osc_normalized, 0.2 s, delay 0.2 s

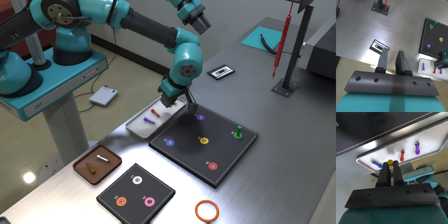R 657 40 909, -38 -5 -92, -18 -97 13, 11. L 628 317 1057, 75 5 -66, 6 -100 1, 23. Camera 1122 -577 1543, -45 60 -66, 81 59 -2

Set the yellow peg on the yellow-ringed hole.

[0.102, -0.063, 0.043, -0.238, -0.382, 0.106, 0.99, 0.000, 0.000, 0.000, 0.000, 0.000, 0.000, 0.52]
